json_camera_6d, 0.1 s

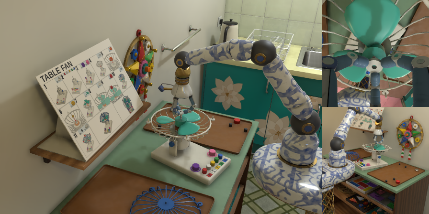R 89 27 1583, -1 88 47, 61 -36 70, 24, tips 0 -22 132, 17 9 132, -17 10 132. Base. Camera 1007, 2 -88 -47
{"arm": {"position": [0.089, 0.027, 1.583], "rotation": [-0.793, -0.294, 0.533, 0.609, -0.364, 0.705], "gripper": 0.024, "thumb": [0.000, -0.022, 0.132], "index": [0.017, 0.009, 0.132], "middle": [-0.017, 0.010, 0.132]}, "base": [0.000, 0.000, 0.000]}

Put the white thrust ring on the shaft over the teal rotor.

{"arm": {"position": [0.091, 0.032, 1.584], "rotation": [-0.793, -0.263, 0.549, 0.609, -0.350, 0.712], "gripper": 0.010, "thumb": [0.000, -0.019, 0.130], "index": [0.014, 0.008, 0.131], "middle": [-0.012, 0.007, 0.130]}, "base": [0.000, 0.000, 0.000]}
